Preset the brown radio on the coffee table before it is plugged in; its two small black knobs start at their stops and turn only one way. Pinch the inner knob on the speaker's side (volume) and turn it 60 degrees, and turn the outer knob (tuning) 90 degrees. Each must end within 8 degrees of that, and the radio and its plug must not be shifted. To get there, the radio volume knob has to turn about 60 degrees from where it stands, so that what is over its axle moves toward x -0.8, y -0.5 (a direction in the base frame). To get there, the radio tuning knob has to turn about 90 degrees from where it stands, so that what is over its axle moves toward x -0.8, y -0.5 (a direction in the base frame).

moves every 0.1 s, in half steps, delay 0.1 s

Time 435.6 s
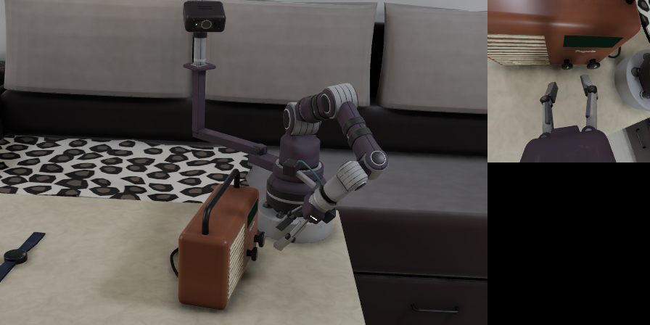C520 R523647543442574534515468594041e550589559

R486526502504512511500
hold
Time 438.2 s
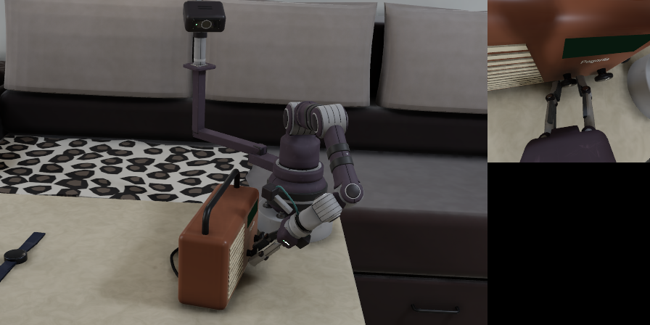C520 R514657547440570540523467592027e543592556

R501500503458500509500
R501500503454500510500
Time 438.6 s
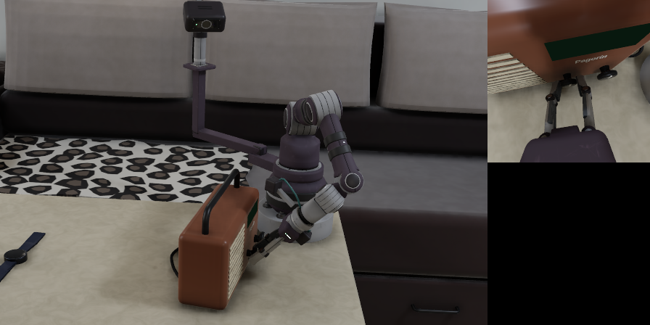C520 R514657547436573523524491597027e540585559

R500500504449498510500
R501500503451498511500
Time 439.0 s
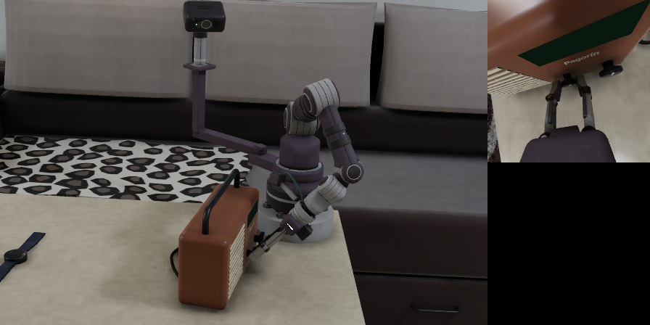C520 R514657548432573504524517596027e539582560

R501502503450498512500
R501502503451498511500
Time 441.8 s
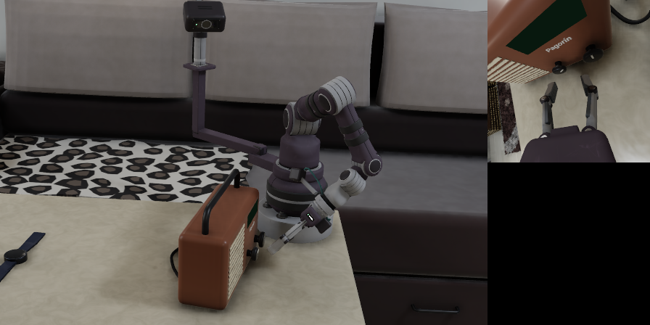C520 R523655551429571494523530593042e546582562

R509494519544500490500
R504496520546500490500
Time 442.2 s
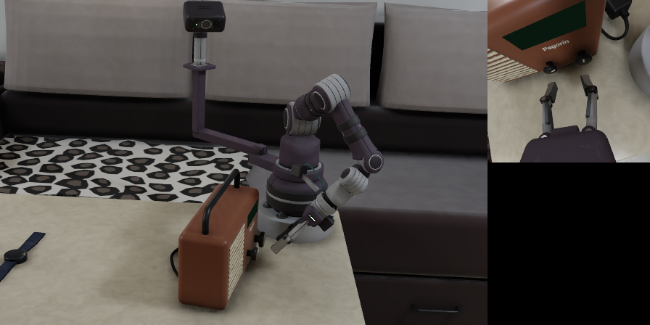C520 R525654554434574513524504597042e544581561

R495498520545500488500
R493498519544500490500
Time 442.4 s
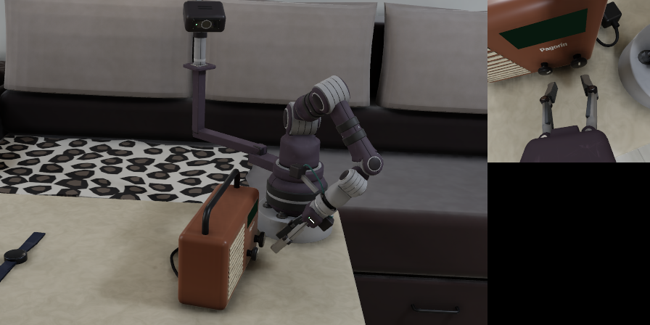C520 R525653555436574523524491597042e544582561

R490498517544500490500
R491500516542500491500
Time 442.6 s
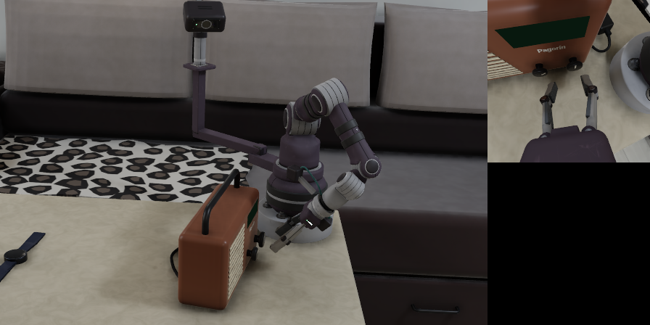C520 R524653557439572534523475594042e543584560

R490500513537500491500
R492500507527500495500
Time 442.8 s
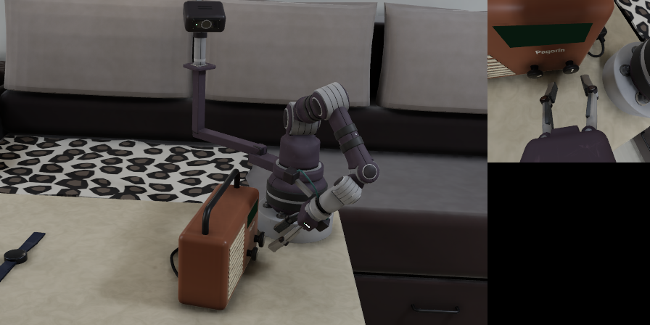C520 R523653559441569543522463590042e544586559

R494500504515500496500
hold
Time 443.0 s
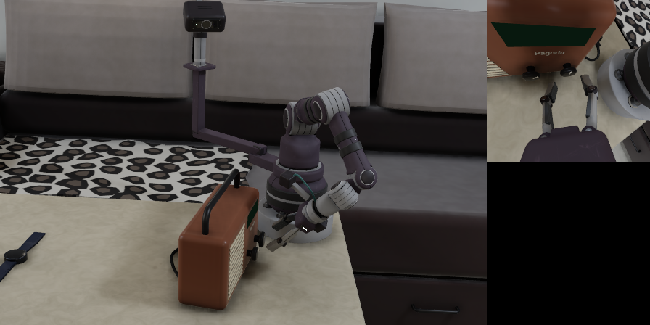C520 R523653559443567547522457588042e544586559

hold
hold
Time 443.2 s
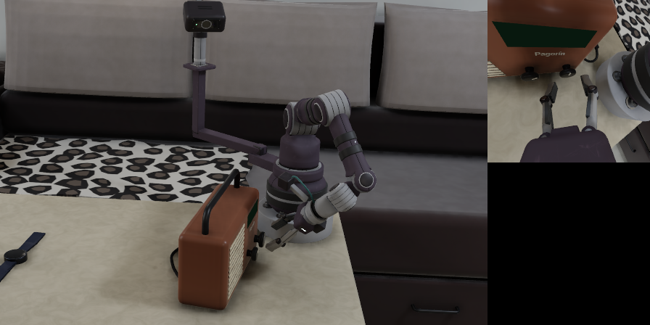C520 R522653559443566549521454586042e544587558

hold
R491506505
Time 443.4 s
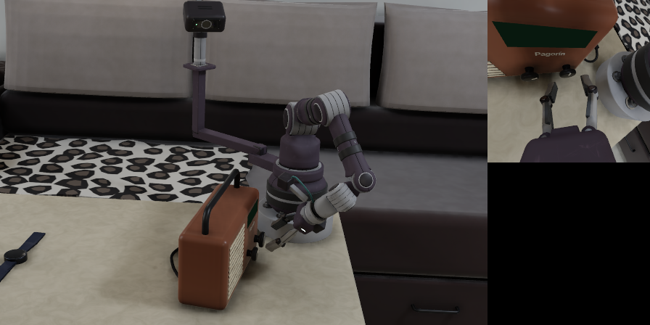C520 R522653559443566549521454586042e544587558

R482512510
R478516514
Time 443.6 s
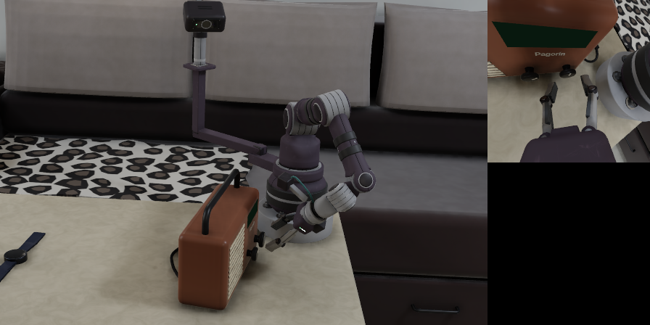C520 R522654560443566549521454586042e544587558

R478516514
R482514511
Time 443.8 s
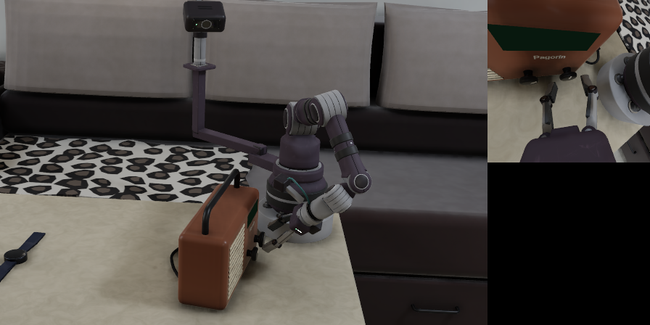C520 R520655561443566549521454586042e543587558

R485510509
hold
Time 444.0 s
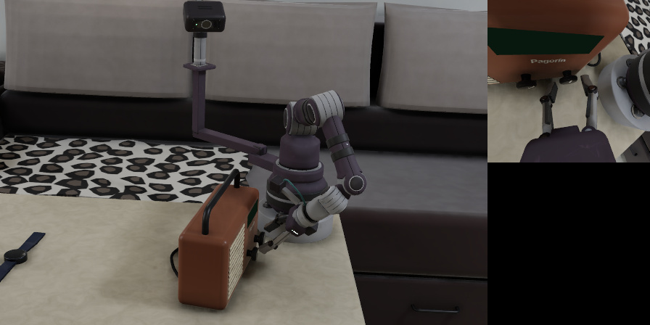C520 R519656562443566549521454586042e541587558

hold
R499502502
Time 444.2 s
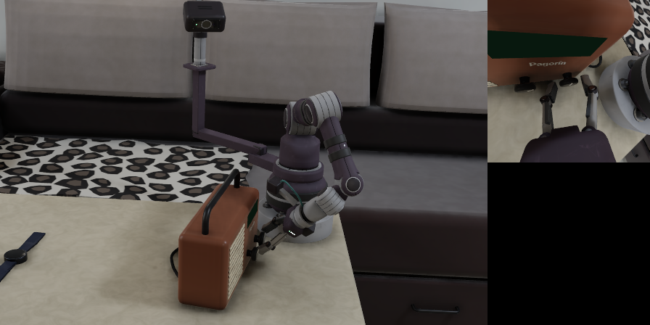C520 R518657562443566549521454586042e540587558

R499500502500500500480
hold
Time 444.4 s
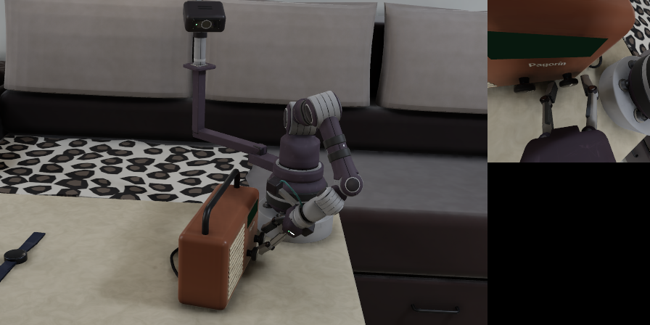C520 R517657562443566549521454586042e540587558

R500500500
hold
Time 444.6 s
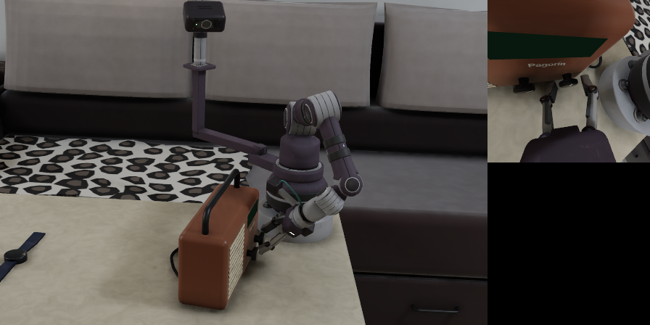C520 R517657563443566549521454586042e540587558

hold
hold
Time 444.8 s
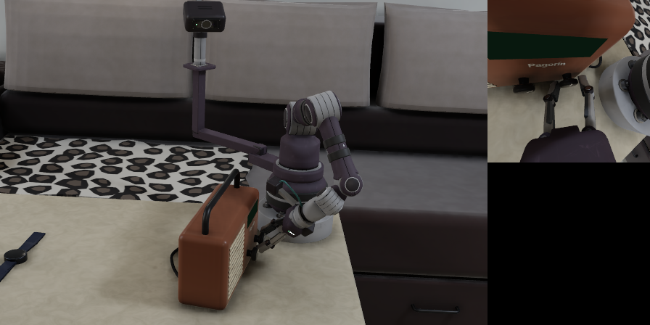C520 R517657562443566549521454586031e540587558

hold
hold
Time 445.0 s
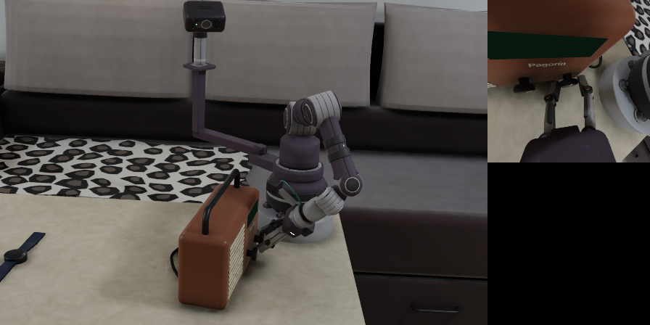C520 R517657562443566549521454586031e540587558

hold
R500500500492502503500
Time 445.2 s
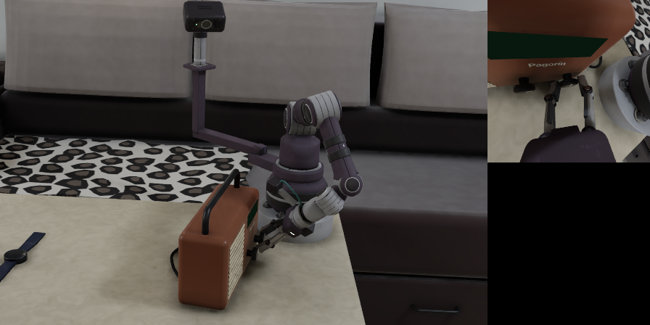C520 R517657562443566549521454586031e540587558

R500500500482500505500
R501498503473500507500
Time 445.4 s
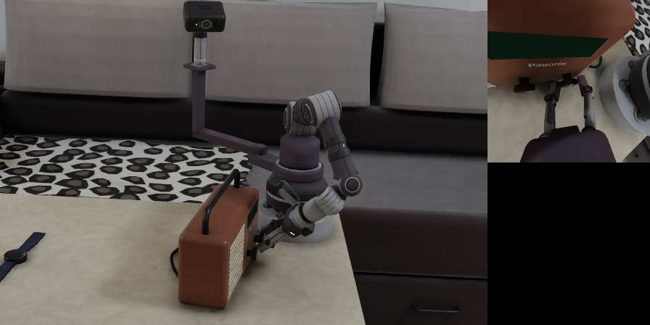C520 R517657563443566548521455587031e540587558

R501498503465500508500
R501498503460500510500
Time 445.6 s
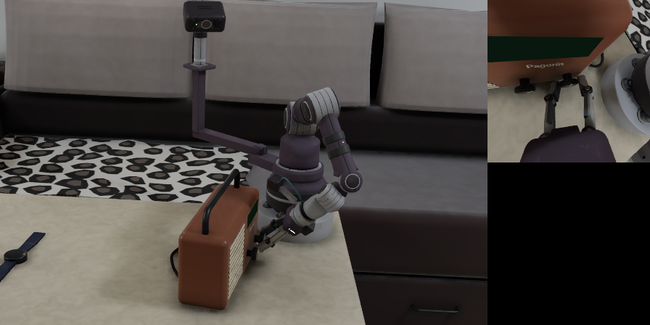C520 R517657563442568544522461590031e539586558

R501498503458500509500
R501500503456500509500
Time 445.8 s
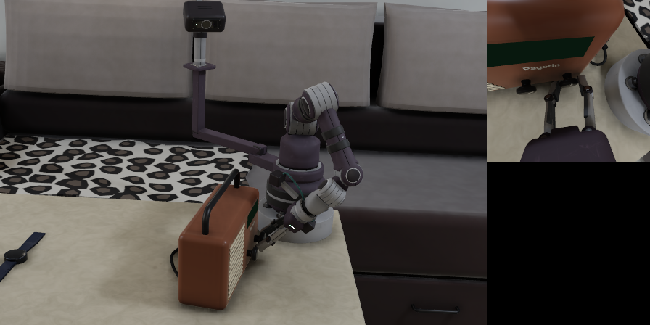C520 R518657563440571536523472593031e538583559

R501500503456500509500
R501500503456500509500e502492505
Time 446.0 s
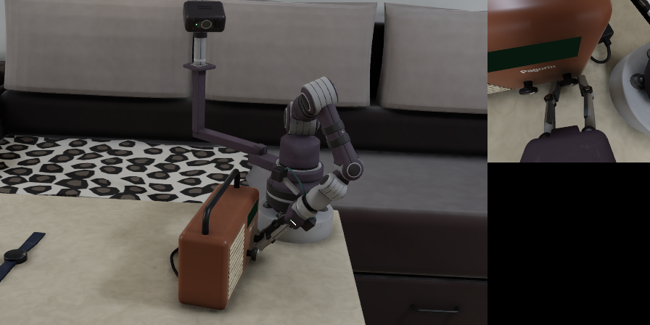C520 R518657563438573528524484596031e538581560

R501500503456500509500
R501500503456498510500
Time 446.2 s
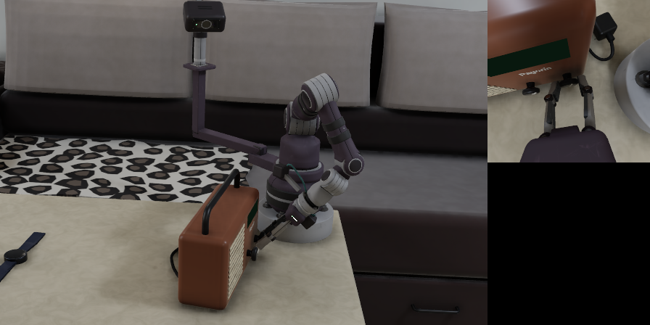C520 R518657563436574519524497597031e539580561

R501500503458498509500
R501500503463498509500
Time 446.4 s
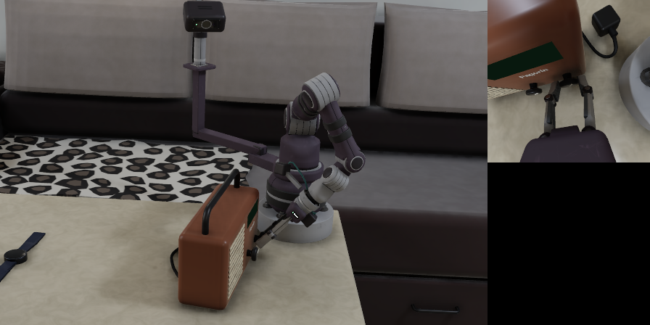C520 R518657563433574509525510596031e539580561

R501500503470498508500
R500500500480498506500
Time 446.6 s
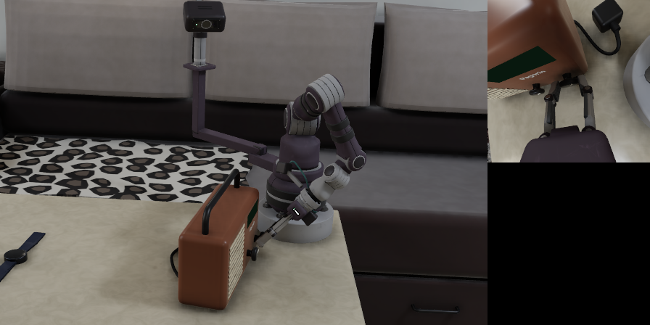C520 R518657564431572499524524594031e543582561

hold
hold
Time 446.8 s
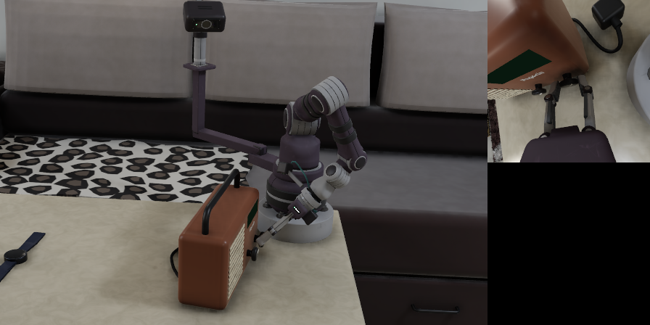C520 R518657564430571496524529593031e543582561

hold
hold
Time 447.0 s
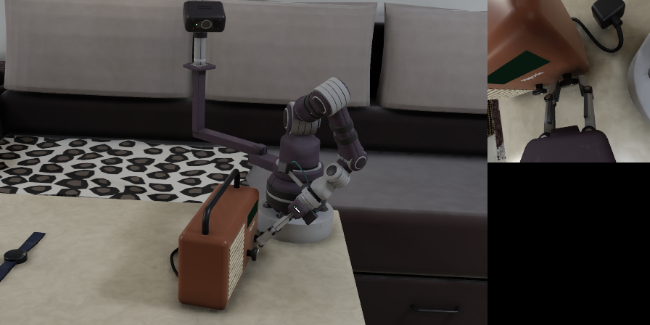C520 R518657564430571495523530592031e544582561

R500500500500498500511
hold
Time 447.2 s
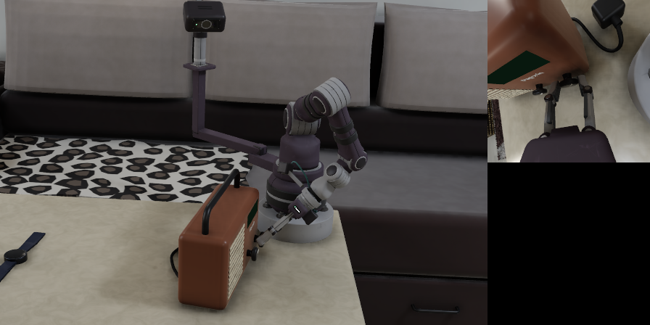C520 R518657564430571494523530592031e544582561

hold
hold
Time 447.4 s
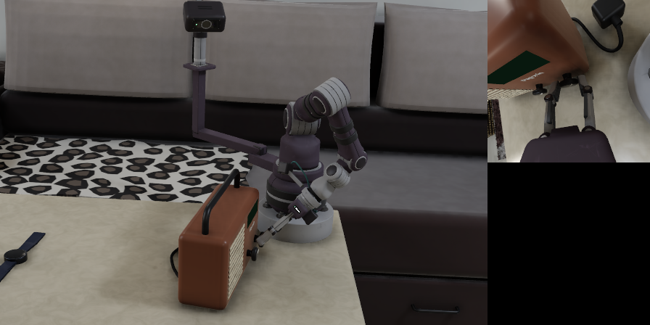C520 R518657564430571494523530592032e544582561

hold
hold
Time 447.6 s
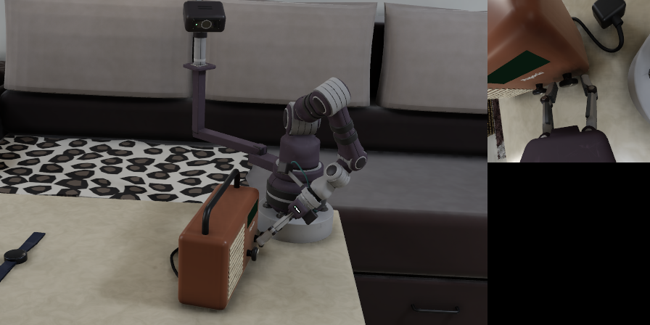C520 R518657564430571494523530592042e544582561

R500500500502500501500
R500500500510500498500
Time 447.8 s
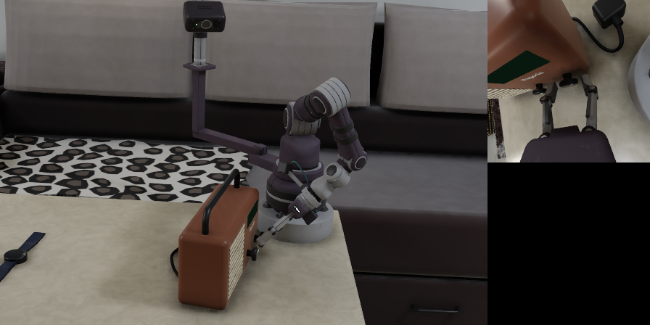C520 R518657564430571494523530593042e544582561

R501500498520502496500
R499498497530502492500
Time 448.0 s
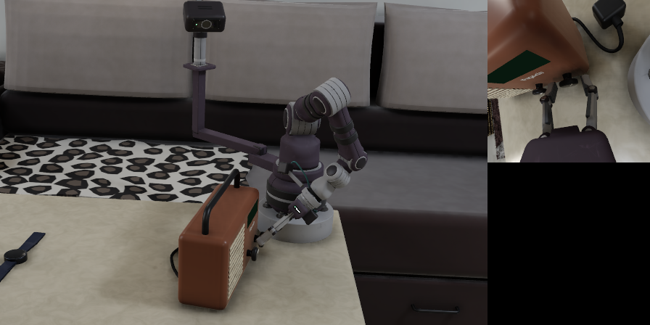C520 R518657564430571495523529593042e544582561

R499498497537500491500
R499500497543500489500
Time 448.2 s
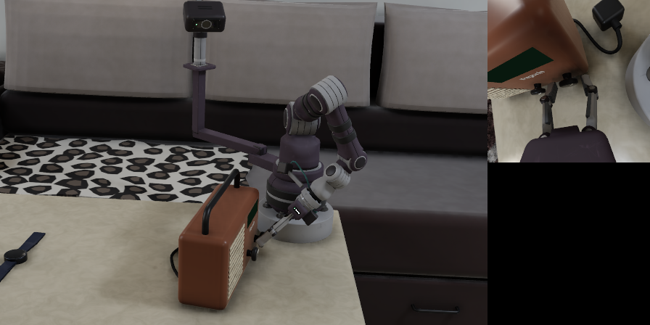C520 R518657564431572501524522595042e542581561

R499500497544500490500
R499500497544500490500
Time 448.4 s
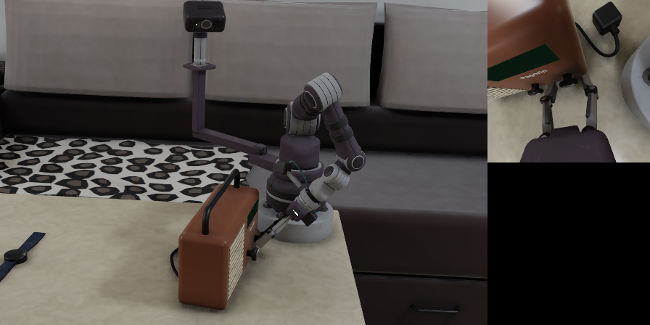C520 R518657563433574509524510597042e540580561

R499500497544500490500
R501500498544500490500
